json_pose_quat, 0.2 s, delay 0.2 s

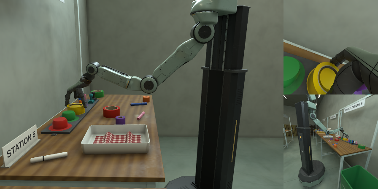R 683 -437 904, 2 1 -100, 62 -78 0, 115, tips 19 -12 148, 30 122 150, 8 125 150, -13 48 76. Base. Camera 962 826 1246, -50 -84 -22, -86 51 1
{"arm": {"position": [0.683, -0.437, 0.904], "rotation": [0.004, -0.944, -0.329, -0.010], "gripper": 0.115, "thumb": [0.019, -0.012, 0.148], "index": [0.030, 0.122, 0.150], "middle": [0.008, 0.125, 0.150], "ring": [-0.013, 0.048, 0.076]}, "base": [0.000, 0.000, 0.000]}

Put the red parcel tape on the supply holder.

{"arm": {"position": [0.641, -0.409, 0.950], "rotation": [0.005, -0.944, -0.329, -0.008], "thumb": [0.019, -0.013, 0.148], "index": [0.030, 0.126, 0.149], "middle": [0.008, 0.126, 0.150], "ring": [-0.014, 0.048, 0.079]}}
